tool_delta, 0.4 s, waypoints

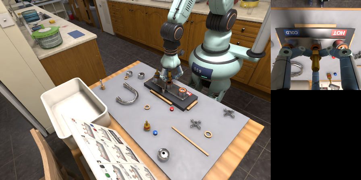R 126 498 632, 0 100 -1, 17 -1 -99, 20, tips 0 -18 131, 15 8 132, -17 9 132. Base. Camera 1472, -8 66 75, 99 12 0

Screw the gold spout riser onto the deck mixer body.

R498500508500500500485t500511493i485489488m518494488 B500500500
